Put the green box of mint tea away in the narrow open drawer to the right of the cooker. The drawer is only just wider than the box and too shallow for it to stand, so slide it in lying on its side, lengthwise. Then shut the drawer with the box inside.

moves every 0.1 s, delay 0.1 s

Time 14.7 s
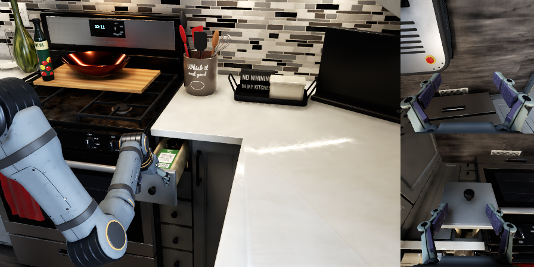C529 R462670483510587549402500520082e450628375 L297769418495599511403492522106e301635389

R512500558507500498500
R512500558507500498500
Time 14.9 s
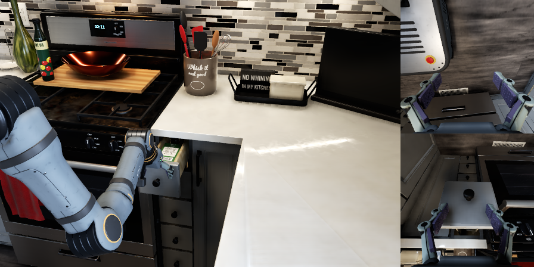C529 R464671494510585552402500520082e447631384 L297769418495599511403492522106e301635389

R513500558507500498500
R513500557507500498500
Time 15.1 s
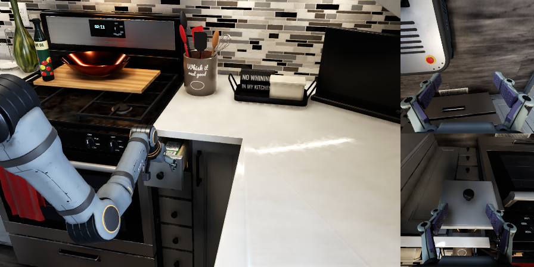C529 R466671505511582556402500520082e444632394 L297769418495599511403492522106e301635389

R512500555507501498500
R511500548506501498500
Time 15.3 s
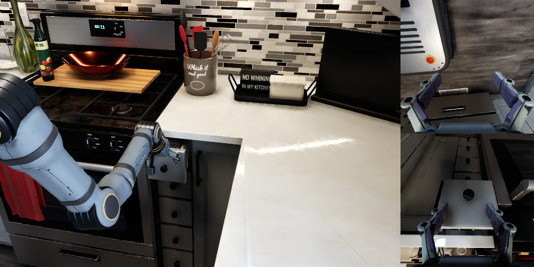C529 R468671515511580559402500519082e442630403 L297769418495599511403492522106e301635389

R510499540505501498500
R508499530504500499500
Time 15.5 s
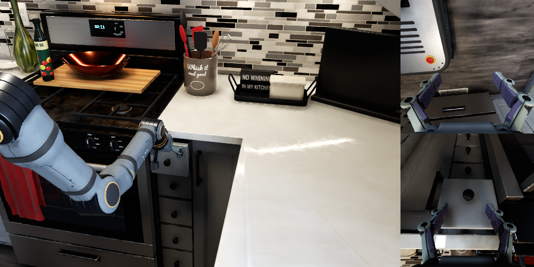C529 R470672525512578562402500520082e441628412 L297769418495599511403492522106e301635389

R506498522504500499500
R504498515
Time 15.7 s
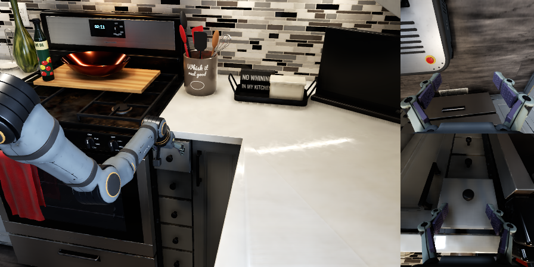C529 R472672531513576563402500520082e440625417 L297769418495599511403492522106e301635389

R503499509
R502499504
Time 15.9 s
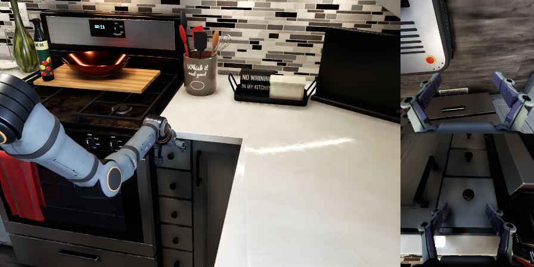C529 R472672534513575565402500520082e440624420 L297769418495599511403492522106e301635389

R501499501
hold
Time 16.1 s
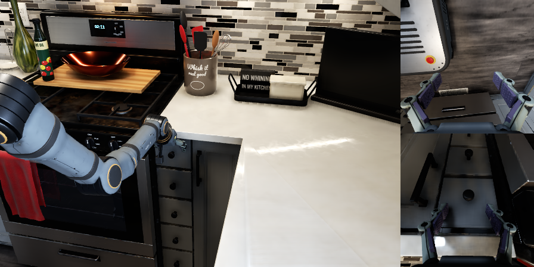C529 R473672536513575565402500520082e440623421 L297769418495599511403492522106e301635389

hold
R498496487
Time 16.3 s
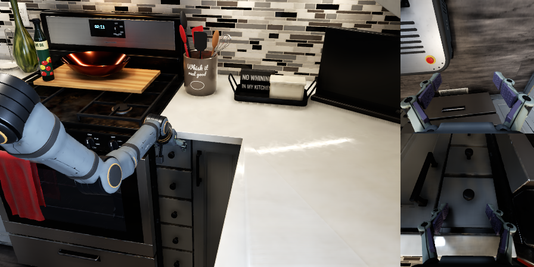C529 R473671536513575565402500520082e440623421 L297769418495599511403492522106e301635389

R495492475500500500524
R492487461
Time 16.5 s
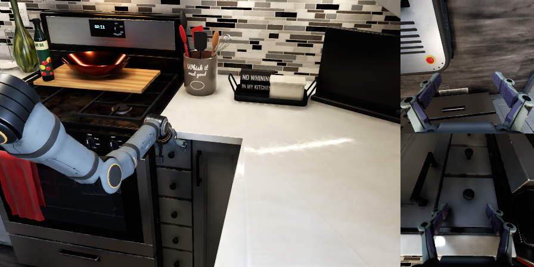C529 R472671535513575565402500520082e440624420 L297769418495599511403492523106e301635389

R490485454
R491486454
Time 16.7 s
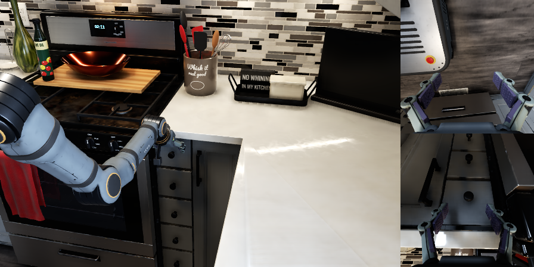C529 R471669529514575565402500520084e440627414 L297769418495599511403492523106e301635389

R491488459
R493491469
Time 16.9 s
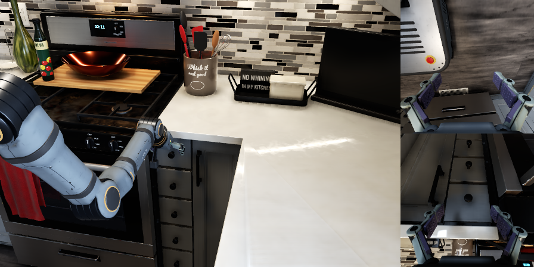C529 R470667520514574565402500520104e442630405 L297769418495599511403492522106e301635389

R495494478
R497496488
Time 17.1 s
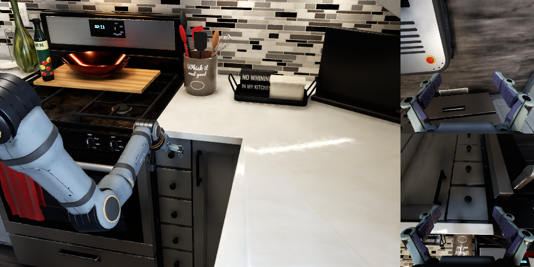C529 R468665514514574565402500520106e443631398 L297769418495599511403492522106e301635389

hold
R500499498
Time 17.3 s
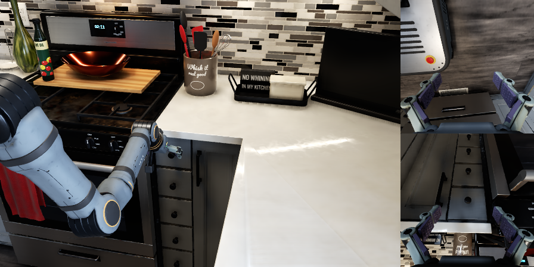C529 R468664512514574565402500520106e444631395 L297769418495599511403492522106e301635389

hold
hold
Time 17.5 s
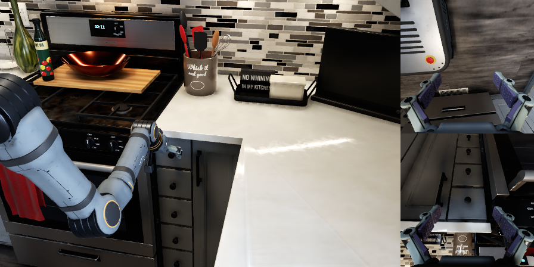C529 R468664511513575565402500520106e444631395 L297769418495599511403492522106e301635389

hold
hold
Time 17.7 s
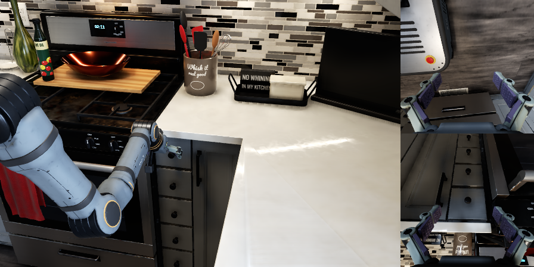C529 R468664511513575565402500520106e444631395 L297769418495599511403492522106e301635389

hold
hold
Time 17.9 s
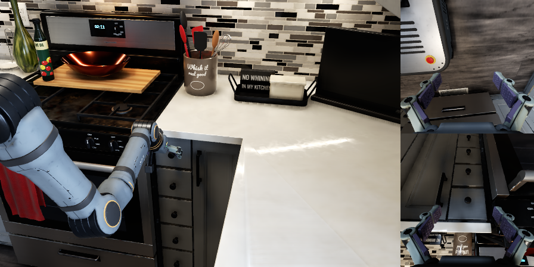C529 R468664511513575565402500520106e444631395 L297769418495599511403492522106e301635389

hold
hold
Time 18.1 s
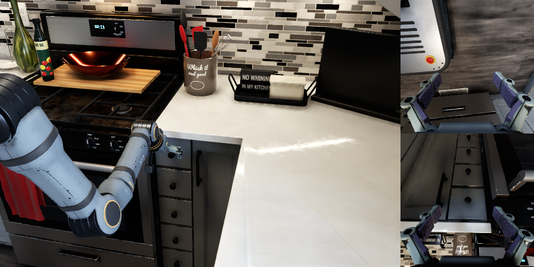C529 R468664511513575565402500520106e444631395 L297769418495599511403492522106e301635389

done
